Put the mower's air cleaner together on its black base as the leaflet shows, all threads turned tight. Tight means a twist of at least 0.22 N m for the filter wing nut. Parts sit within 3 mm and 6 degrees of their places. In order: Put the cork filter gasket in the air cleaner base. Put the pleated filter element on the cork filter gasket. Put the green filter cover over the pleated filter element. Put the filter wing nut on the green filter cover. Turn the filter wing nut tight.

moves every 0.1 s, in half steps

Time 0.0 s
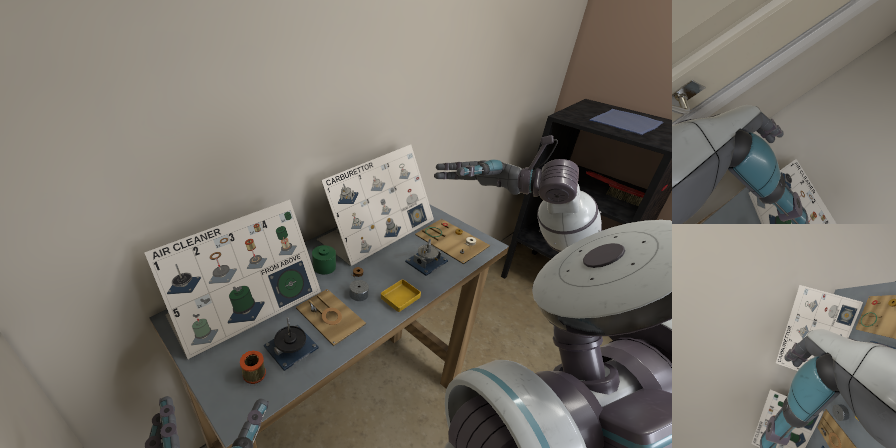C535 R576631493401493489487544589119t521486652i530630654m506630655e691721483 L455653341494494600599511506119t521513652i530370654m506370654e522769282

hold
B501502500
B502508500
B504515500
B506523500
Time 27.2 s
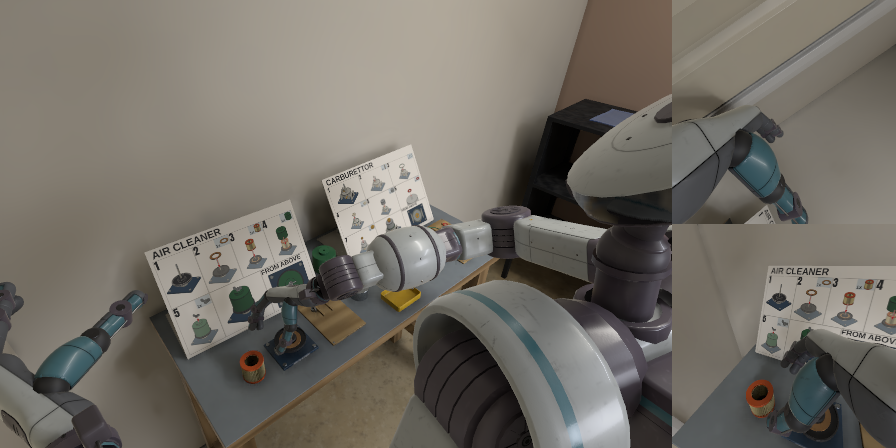C535 R459706420462585463430500571077t522510653i533609655m509607654e608657461 L425590338495494600599511506119t521514652i530370654m506370654e493704266

Rt500499500m500501500
hold
hold
R493506494t500499500
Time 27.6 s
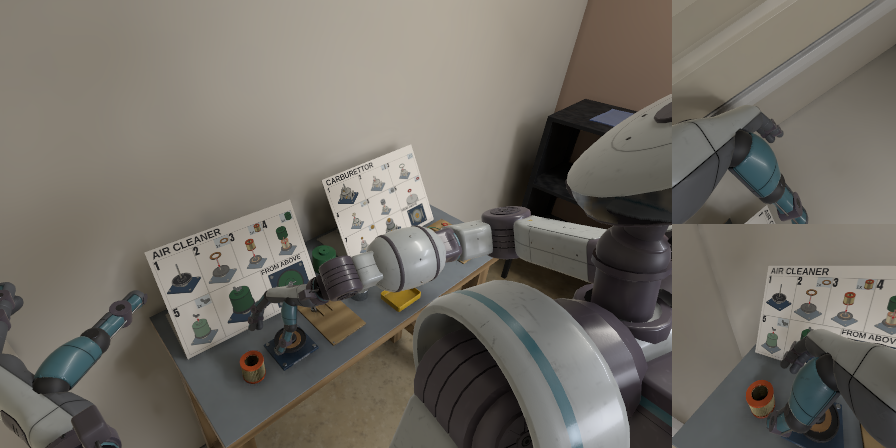C535 R459706420462585463430500571080t522508653i533608655m509609654e608657461 L425590338495494600599511506119t521513652i530370654m506370654e493704266

R486516486
R472532472
R462542463e461526472
R463548465
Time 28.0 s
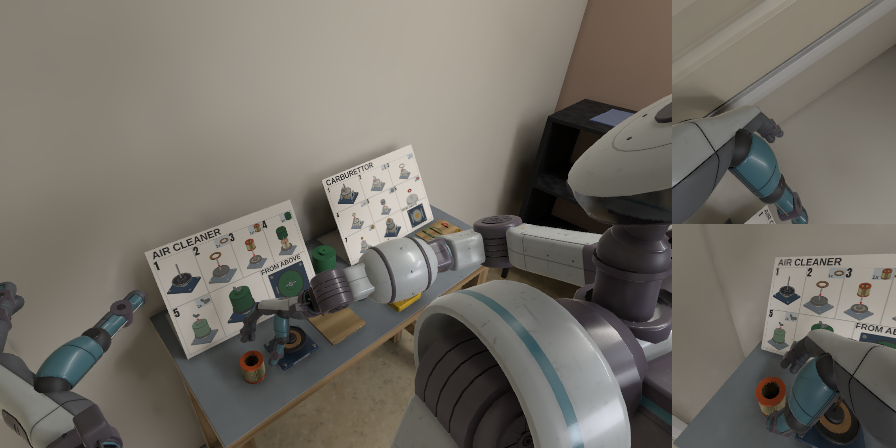C535 R454712415462585463430500571080t521508653i533608655m509609654e602661457 L425590338495494600599511506119t521514652i530370654m506370654e493704266

R472544472
R483538483
R490526491
R495514493
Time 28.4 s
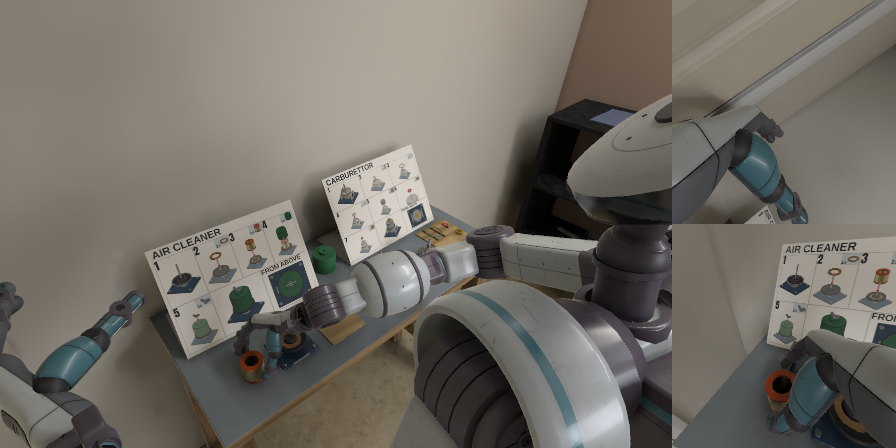C535 R450720411462585463430500571080t521508653i533608655m509609654e598666452 L425590338495494600599511506119t521514652i530370654m506370654e493704266

hold
hold
Rt500502500i500499500m500498500
Rt500506500i500496500m500495500
hold
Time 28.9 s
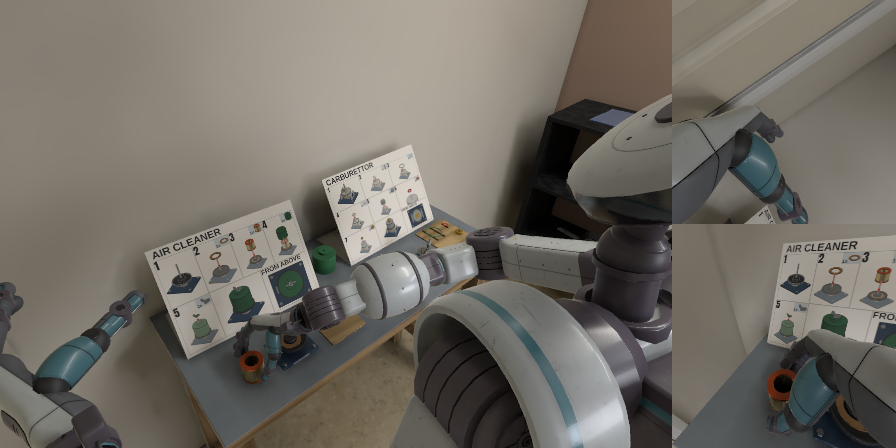C535 R450720411462585463430500571077t522510653i533607655m509607654e598667452 L425590338495494600599511506119t521514652i530370654m506370654e493704266

Rt500505500i500496500m500495500
Rt500505500i500496500m500495500
Ri500496500m500495500
Rt500504500i500495500m500495500
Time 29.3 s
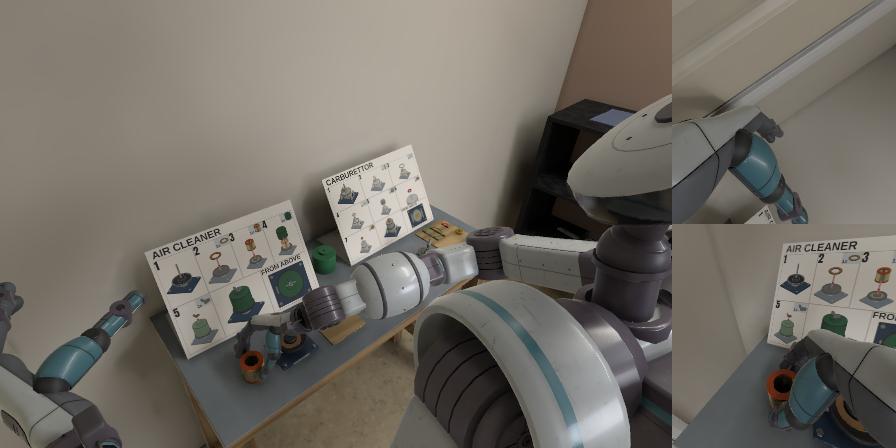C535 R450720411462585463430500571065t522516653i533602655m509600654e598667452 L425590338495494600599511506119t521513652i530370654m506370654e493704266

Rt500504500i500495500m500495500
Ri500495500m500495500
Rt500504500i500495500m500495500
Rt500504500i500495500m500495500
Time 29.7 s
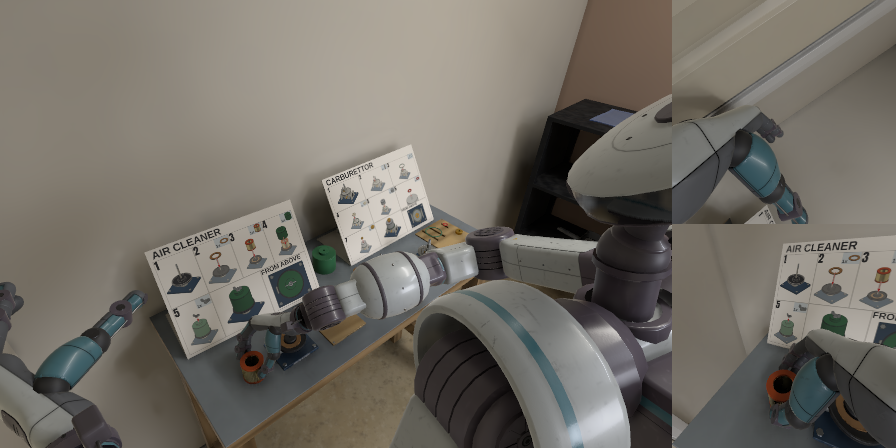C535 R450720411462585463430500571055t522520653i533596655m509594654e598667452 L425590338495494600599511506119t521513652i530370654m506370654e493704266

Ri500495500m500495500
Rt500499500i500494500m500500499
Ri500498500m500501500
Rt500504500m500498500
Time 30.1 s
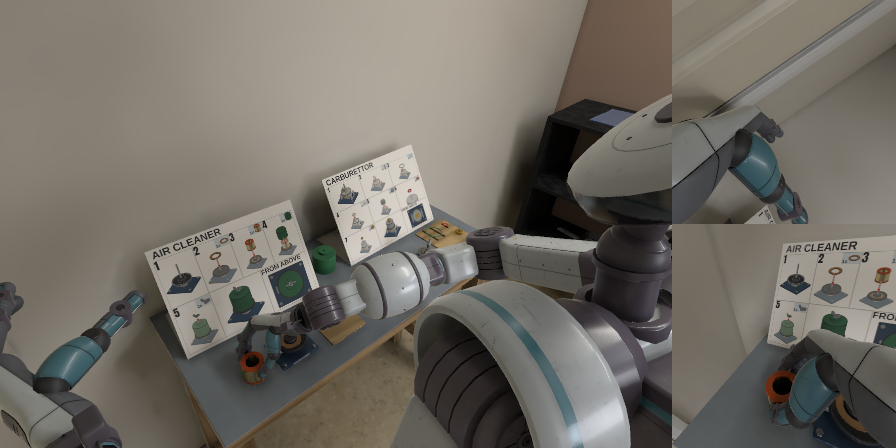C535 R450720411462585463430500571053t522519653i533591655m509593654e598667452 L425590338495494600599511506119t521513652i530370654m506370654e493704266

Rt500509499i500498499m500496499
Rt500512499i500496499m500494499
Rt500510499m500495499
Rt500510499i500495499m500495499
Rm500494499
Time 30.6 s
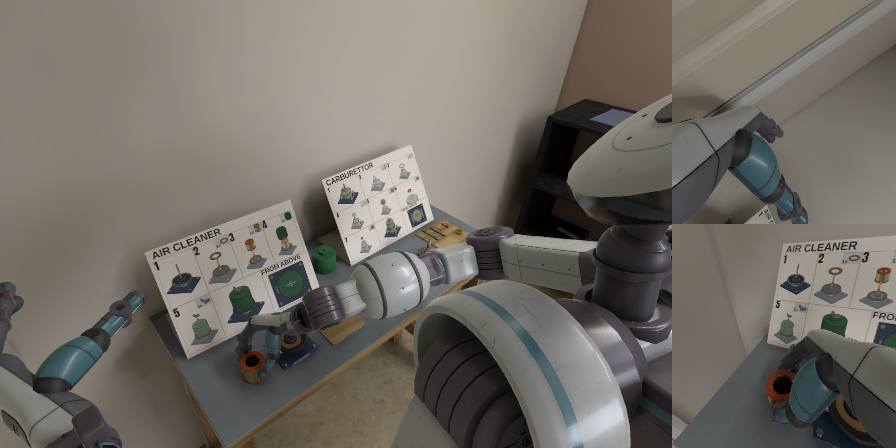C535 R450720411462585463430500571050t522522653i534591655m509592654e598667452 L425590338495494600599511506119t521513652i530370654m506370654e493704266

hold
hold
R498488501
R501472502e498480512
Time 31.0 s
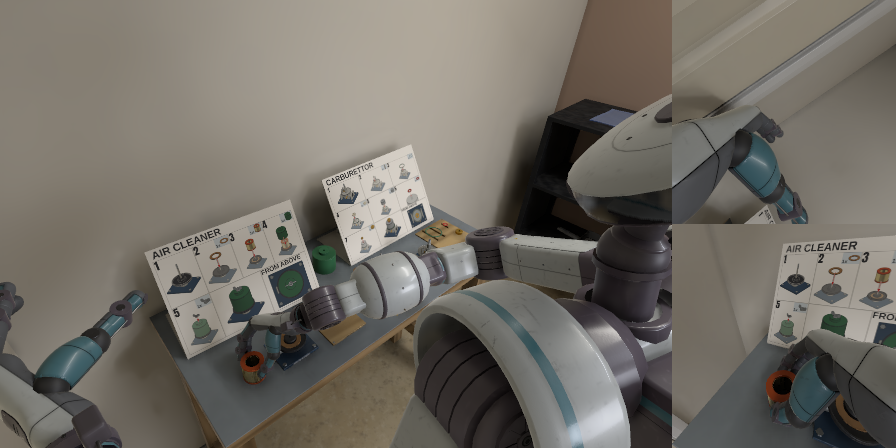C535 R450719411462585463430500571049t521521653i534591654m509592655e598666452 L425590338495494600599511506119t521513652i530370654m506370654e493704266

R503442503e499466520
R507418506500502500500e499456524
R512398508500506500500e501452525
R518390514500510500500e504450526
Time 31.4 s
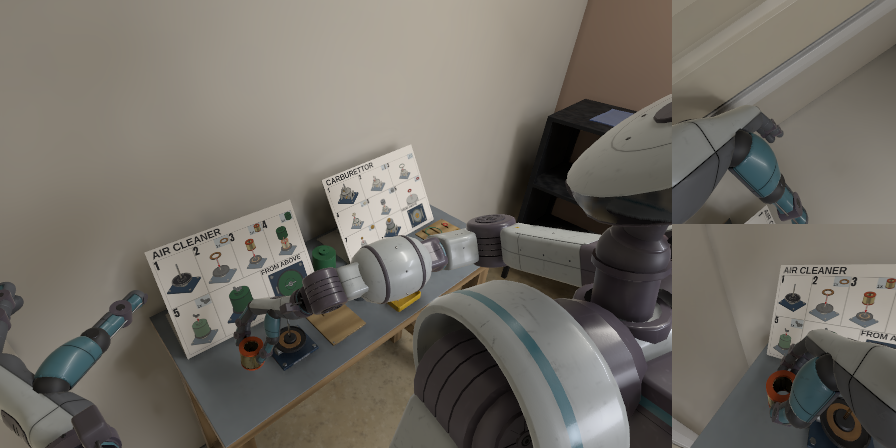C535 R450707412461585463431500572049t521521653i534591654m509592655e598659456 L425590338495494600599511506119t521513652i530370654m506370654e493704266

R526388522500514500500t502510499i499496500e511450528
R533394530499514498500e518448529
R541402540499514498500e529450531
R549416549499512498500e540456531
